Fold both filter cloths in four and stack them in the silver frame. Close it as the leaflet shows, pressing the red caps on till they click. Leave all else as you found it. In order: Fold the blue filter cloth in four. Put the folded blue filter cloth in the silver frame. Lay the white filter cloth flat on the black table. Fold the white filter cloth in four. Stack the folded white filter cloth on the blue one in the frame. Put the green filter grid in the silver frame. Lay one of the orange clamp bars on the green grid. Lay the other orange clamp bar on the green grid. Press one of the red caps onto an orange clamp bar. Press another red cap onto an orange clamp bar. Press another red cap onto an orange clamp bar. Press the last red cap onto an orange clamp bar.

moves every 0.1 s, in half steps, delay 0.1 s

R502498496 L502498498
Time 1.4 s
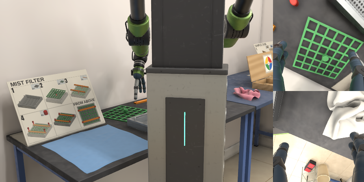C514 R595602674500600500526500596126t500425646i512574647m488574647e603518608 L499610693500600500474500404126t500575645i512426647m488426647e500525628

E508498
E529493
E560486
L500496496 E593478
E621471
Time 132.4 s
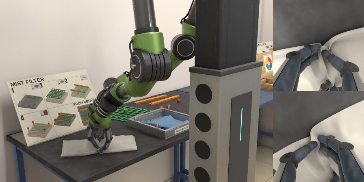C514 R453634595499600500597501474000t500489646i512507647m488507647e546536591 L459634565499600501401499517001t500514646i512497647m488495647e508538492

Rm500479490
Ri500480490 Lt500475487i500520489
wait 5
R504484501 L501484499
R506462500 L501462499
R504444498 L500444500
R504440498 L503440500
R506458500 L503458500
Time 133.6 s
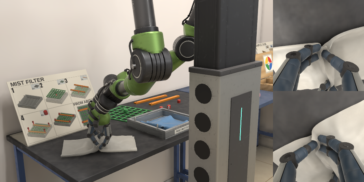C514 R453629595500600500597500474000t500490645i512507647m488506647e550538591 L459629565500600500401500517000t500513645i512497647m488496646e509538490

hold
R503494500
hold
hold
hold
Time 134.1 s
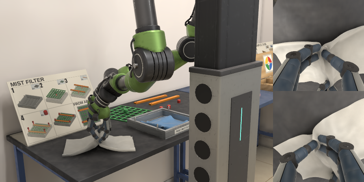C514 R454624594500600500596500474000t500490645i512507647m488505647e552538591 L459624565500600500401500517000t500513645i512497647m488496646e510537489

L503498500
hold
hold
hold
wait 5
R501456501 L501456499500504500500
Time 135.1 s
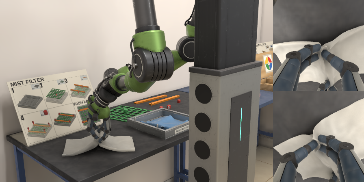C514 R454624594500600500597500474000t500490645i512507647m488505647e552538591 L459624565500600500401500517000t500513645i512497647m488496646e510537489

R501414501 L501414499500508500500
R501382501501498499500 L503382497500510500500
R504378501 L504378498499510499500
R504380504 L506382503499510499500
R510386512500502497500 L507388510499510499500
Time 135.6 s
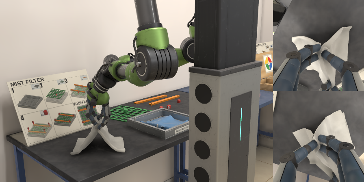C514 R454607595500600500597500475000t500490645i512507647m488505647e557540591 L459606565500600500402500522000t500513645i512497647m488496646e512535484

R524400527499510499500 L515402525500514500500
R537414542500516500500 L523414540500518500500
R549428556500522500500 L530428553500522500500
R556438563501522499500 L534438561500524500500
R562450568501526499500 L537452566499526499500
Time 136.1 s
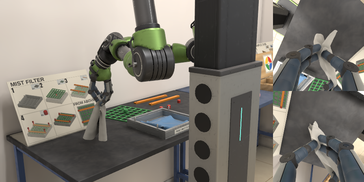C514 R459585601500600500594500467000t500490645i512507647m488505647e562541592 L462585571500600500406500533000t500513645i512497647m488496646e509536485

R565462571501528499500 L540462572499526499500
R568472574501528499500 L540472575500528500500
R571480576501528499500 L543478578500528500500
R574482576501530499500 L541482579501530499500
R574484576500530500500 L543484580501530499500
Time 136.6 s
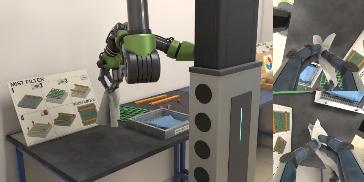C514 R473577617500600500586500448000t500490645i512507647m488506647e571542593 L470577587500600499415500552000t500512645i512497647m488496646e501540496

R572486575500530500500 L543488580501530499500
R572488575501530499500 L544490582500530500500
R574494576501530499500 L544494585500530500500
R574496576501530499500 L546498586500530500500
R575498575501530499500 L545500587501530499500
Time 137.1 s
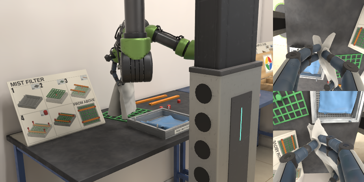C514 R490574634500600500571499430000t500490645i512507647m488506647e579542591 L480574606500600499429501571000t500512645i512497647m488496646e497542511

R574498573503530500500 L545500587501530499500
R571500571503528500500 L542500585501528499500
R566500567503526500500 L541500582501526499500
R562500563501522499500 L540502578503522500500
R560502558503520497500 L538504573503518500500
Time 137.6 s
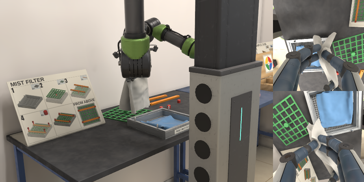C514 R506574651500600500554500416000t500491645i512507647m488506647e583542588 L490574626500600499447501585000t500512645i512497647m488496646e497542528

R559502557501516499500 L537504572501516499500
R557504556501516499500 L535506571501516499500
R550512549501514499500 L532512562501514499500
R540522539501512499500 L525524550501512501500
R526540522 L517542529
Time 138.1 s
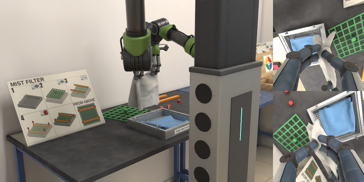C514 R519575664501600500542500409000t500491645i512507647m488506647e583542587 L498576642500600499459501591000t500512645i512497647m488496646e499539543

R516556506 L509558508
R514566491 L508568491501500499500
R518568481 L513570480
R528564466 L526568466
R539562457 L538564453
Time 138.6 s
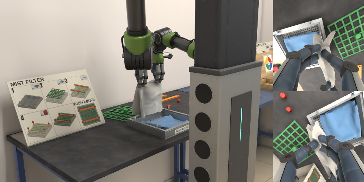C514 R523587666501600500540499408000t500491644i512507647m488506647e585542584 L502588645500600499461501592000t500512645i512497647m488496646e500538544

R547558449 L546560447
R550556446 L550558443
R550556446 L549556444
R549556447 L547556446
R548556451 L543556450
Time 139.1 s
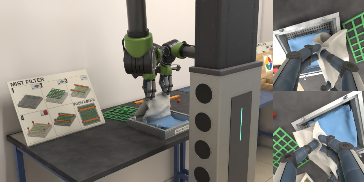C514 R533601656501600500540500408000t500491644i512507647m488506647e594539573 L512602635500600499461501592000t500512645i512497647m488496646e501541534

R545556454 L542556452
R541554456 L539556455
R539554457 L538556456
R538554459 L538554456
R539554457 L538554456
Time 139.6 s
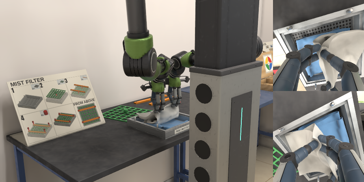C514 R543614646501600500540500408000t500491644i512507647m488506647e601535564 L521614624500600500461500592000t500512645i512497647m488496646e501541528

R538554459 L537554458
R538552462 L534552460
R526536472 L523536472
hold
L501504493
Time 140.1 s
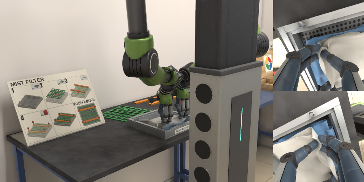C514 R551625637501600500540500408000t500491644i512507647m488506647e603533558 L529626616500600500461500592000t500512645i512497647m488496646e501542526

hold
hold
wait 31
Rt500519490i500484492m500484492 Lt500480489i500516491m500514492
Rt500505496i500497496m500498496 Lt500493496i500501497m500500498
Rt500490500i500511499m500512499 Lt500507499i500486499m500487500
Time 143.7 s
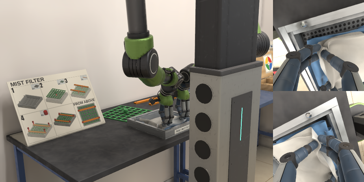C514 R551626637501600500540500408000t500491644i512507647m488506647e604532558 L529626615501600500461501592000t500512645i512497647m488496646e501542526

Rt500486501i500515500m500516500 Lt500511501i500482500m500483501
Rt500484503i500516501m500516501 Lt500514502i500480501m500482501
Rt500491502i500509501m500509501 Lt500508502i500489501m500490501
Rt500497500i500503500m500503500 Lt500503500i500496500m500497500
hold
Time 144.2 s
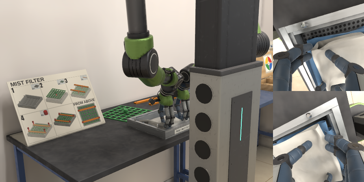C514 R551626637501600500540500408026t500477646i512521647m488521647e604532558 L529626615500600499461501592026t500523645i512479647m488479646e501542526

R500480500 L500480500t500499500
R500452500 L500452500
R501426499499500501500 L500424500
R500410497 L501410499
R501398499500500503500 L500424497
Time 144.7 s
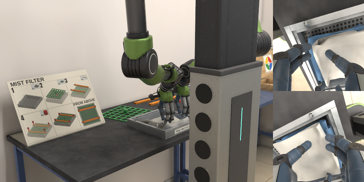C514 R551619637501600500539500408029t500476645i512522647m488522647e605531556 L529619616500600500461501592028t500523646i512478646m488478646e500542524

R501388499 L500456497
R501406499
R500444497
hold
hold
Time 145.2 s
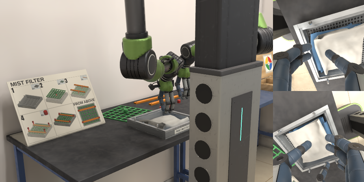C514 R551599637499600500539501408029t500476645i512522647m488522647e607528551 L529610615500600500461501592028t500523646i512478646m488478646e499542522

hold
hold
hold
B500497500
B502492500
B503484500
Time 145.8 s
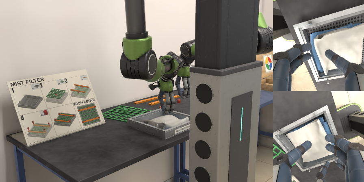C514 R551598637500600500539500408029t500476645i512522647m488522647e608528551 L529610616501600500461501592028t500523646i512478646m488478646e500542522

B504475501
B506467501
R506502505499500501500 B508461501
B509454500
B509448501
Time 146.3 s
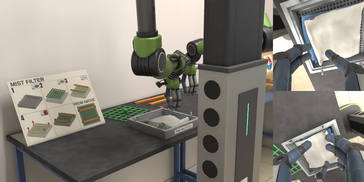C514 R561598650500600500540500408029t500476645i512522647m488522647e616528563 L539610629500600500461501592028t500523646i512478646m488478646e508542534

B510444501
B511441501
B511438501
B512435501
B512434501
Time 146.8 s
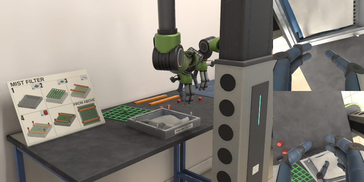C514 R580598676499600500540500408029t500476645i512522647m488522647e635528588 L558610655501600500461501592028t500523646i512478646m488478646e527542558

B512435502
B512437502
B511439501
B510442501
B510447501
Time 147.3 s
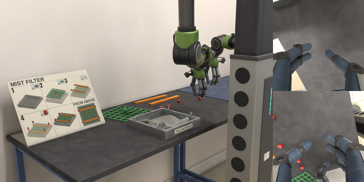C514 R601598705499600500540500409029t500476645i512522647m488522647e656528616 L579610683500600499460501592028t500523646i512478646m488478646e549542586

B509452501
B508458500
B506465500
B505472501
B504480501
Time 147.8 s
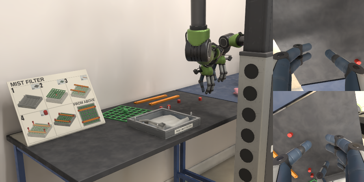C514 R615598724499600500541500409029t500476645i512522647m488522647e671528637 L593610702500600499460501592028t500523646i512478646m488478646e564542606

B502488500
hold
hold
R498498496
hold
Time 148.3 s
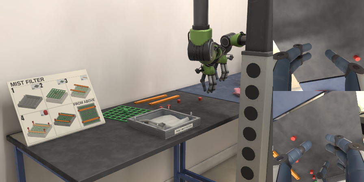C514 R617598727499600500541500409029t500476645i512522647m488522647e675528642 L595610705500600499460501592028t500523646i512478646m488478646e567542611

hold
L457500495500486500500t500502500i500499500m500499500
L415502488500470500500t500505500i500495500m500495500
L382502482500460500500
L376502479500458500500
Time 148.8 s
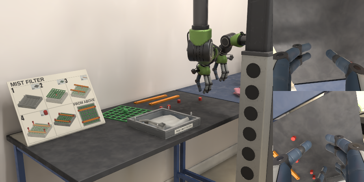C514 R618598727499600500541500409029t500476645i512522647m488522647e674528641 L587610704501600499450501587033t500526646i512475646m488476646e566542609

L375502481500458503500
L376502482500458503500
L378502483500458503500
L376502482500458503500
L378502481500456503500
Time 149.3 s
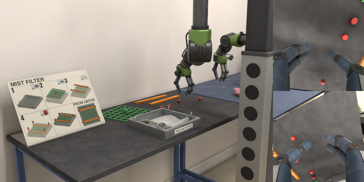C514 R617598727499600500541500409029t500476645i512522647m488522647e674528641 L559610700501600500425501566038t500528646i512473647m488473646e565542604

L378502481500456503500
L376502482500458503500
L376502482500458503500
L376500482500458503500
L377500485500458503500
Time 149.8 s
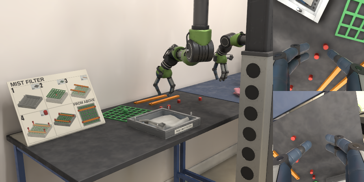C514 R617598727499600500541500409029t500476645i512522647m488522647e674528641 L531611696501600500408501538038t500528646i512473647m488473646e565542606

L375502483499458501500
L375500483499458501500
L376500482499458501500
L378502483500458503500
L381506483500458503500
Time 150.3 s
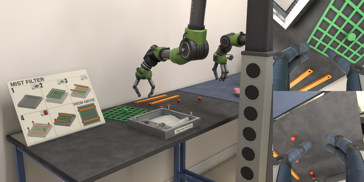C514 R617598727499600500541500409029t500476645i512522647m488522647e674528641 L506612693501600500400501510038t500528646i512473647m488473646e561542615

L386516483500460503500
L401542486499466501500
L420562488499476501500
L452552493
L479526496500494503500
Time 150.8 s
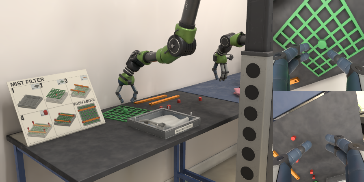C514 R617598727499600500541500409029t500476645i512522647m488522647e674528641 L481620690501600499402501481038t500528646i512473647m488473646e549538628

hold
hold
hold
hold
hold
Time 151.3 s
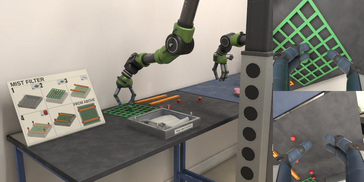C514 R617598727499600500541500409029t500476645i512522647m488522647e674528641 L479622690500600500402500479038t500528646i512473647m488473646e547537630

L512502525500502500500
L527504550500504500500
L536506567500506500500
L534510566503506500500
L525522546
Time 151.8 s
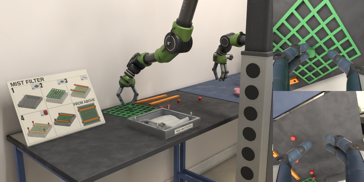C514 R617598727500600500541500409029t500476645i512522647m488522647e674528641 L483623697500600499402500481038t500528646i512473647m488473646e546536634

L513534524
L504544507500500500500
L501546499
L501532499
hold
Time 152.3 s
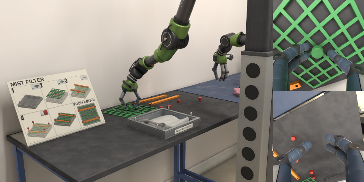C514 R617598727499600500541500409029t500476645i512522647m488522647e674528641 L486631703500600500402500483038t500528646i512473647m488473646e543532642

hold
Lt500495500i500504500m500504500
Lt500494500i500505500m500505500
hold
Lt500494500i500505500m500505500
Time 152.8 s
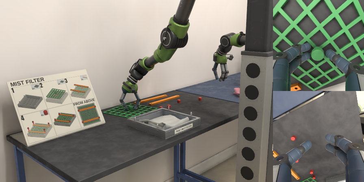C514 R617598727499600500541500409029t500476645i512522647m488522647e674528641 L486632703500600500402500483030t500524646i512476646m488476646e542531644

Lt500494500i500505500m500505500
Lt500494500i500505500m500505500
Lt500494500i500505500m500505500
Lt500500499i500505500m500505500
Lt500494498i500503499m500503499
Lt500485493i500510496m500510496
Lt500476488i500515493m500516493
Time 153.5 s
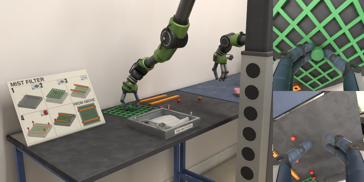C514 R617598727499600500541500409029t500476645i512522647m488522647e674528641 L486632703500600500402500482019t500518646i512482647m488482647e542531644

Lt500476488i500518493m500518493
L500492500m500518493
L501466499i500518493
L504436493
L514410480500502500500t500480491
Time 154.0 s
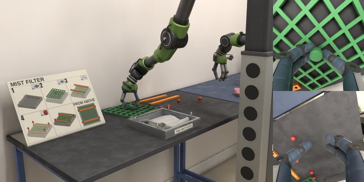C514 R617598727499600500541500409029t500476645i512522647m488522647e674528641 L486631703500600500402500482014t500514644i512483646m488483646e543532643

L525400463500504500500
L538414442500506500500
L549438425499506499500
L561468409499508499500
L565486399499510499500
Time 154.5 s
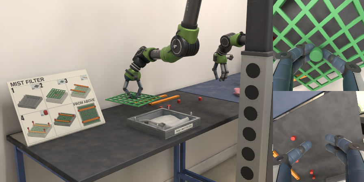C514 R617598727499600500541500409029t500476645i512522647m488522647e674528641 L490614696499600500401499485014t500514644i512483646m488483646e554540625

L571496393500510500500
L569498392500510500500
L572500392500510500500
L571500393500510500500
L571500393500510500500m500519492
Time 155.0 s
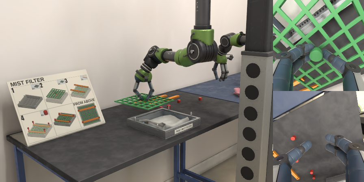C514 R617598727499600500541500409029t500476645i512522647m488522647e674528641 L507611671500600500400500493014t500514644i512483646m488483646e569542600

L571500393499510499500
L569500395499510499500
L565504399499508499500
L557516414500508500500
L546524431500506500500
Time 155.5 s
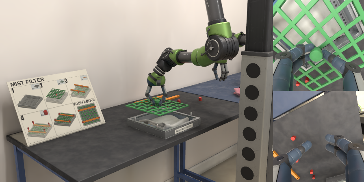C514 R617598727499600500541500409029t500476645i512522647m488522647e674528641 L520611650500600500400500500014t500514644i512483646m488483646e583535576

L530522457
L514510480500502500500
hold
L500500500
R500500500
